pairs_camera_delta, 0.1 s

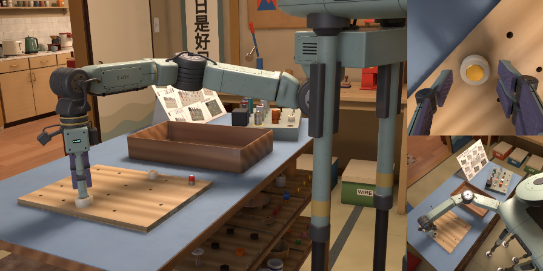R -287 119 1094, 4 97 25, -28 -23 93, 56. Base. Camera 439, -4 -97 -25

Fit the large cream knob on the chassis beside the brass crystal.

position x=+1 y=+12 z=+3 | base forward=+0 left=+0 turn_left=+0.0
